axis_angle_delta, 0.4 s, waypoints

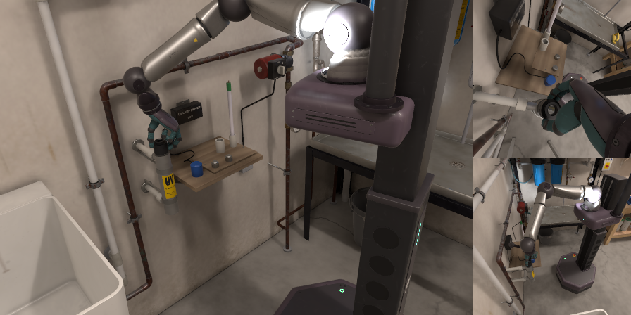R 609 137 155, 26 22 -94, -47 -82 -32, 42, tips 15 17 125, 24 73 125, 6 75 125, -9 41 57, -21 40 52. Base. Camera -236 842 663, 54 -70 -47, -81 -58 -6

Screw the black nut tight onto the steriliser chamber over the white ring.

position: 0.0 0.2 0.0; rotation: 0.00 0.00 -1.00 60.6; gripper: 2.7; thumb: 0.1 1.7 -0.3; index: -0.1 -0.8 -0.2; middle: -0.1 -1.0 -0.3; ring: -0.1 0.2 -0.1; little: 0.0 0.2 -0.2
base: 0.0 0.0 0.0
